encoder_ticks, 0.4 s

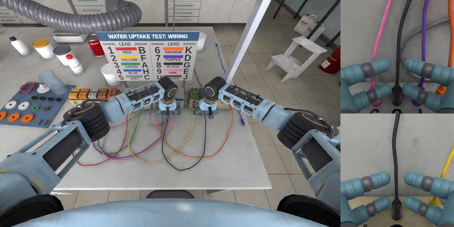R joints 56 33 -74 76 60 -76 -48, 537 -184 25, 8 0 -100, -1 100 0, 14, tips 19 -15 109, 19 15 109, -19 16 109, -19 -17 109. L joints 61 5 -80 56 58 -77 -37, 536 12 26, 8 0 -100, 0 100 0, 14, tips 19 15 109, 19 -15 109, -19 -15 109, -19 15 108. Torso joints 856. Base. Head 0 56. Camera 125 -1 644, 55 0 -83, 0 -100 0
2685,2418,1203,2908,2734,1182,1496,14,19,-15,109,19,15,109,-19,16,109,-19,-17,109,2740,2100,1134,2689,2709,1173,1625,14,19,15,109,19,-15,109,-19,-15,109,-19,15,108,856,0,0,2048,2048,2687

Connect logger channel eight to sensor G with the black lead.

2691,2468,1214,3010,2746,1135,1536,14,19,-15,109,19,16,109,-19,15,109,-19,-15,109,2746,2109,1139,2712,2715,1153,1632,15,19,15,109,19,-16,109,-19,-17,109,-19,17,110,856,0,0,2048,2050,2686
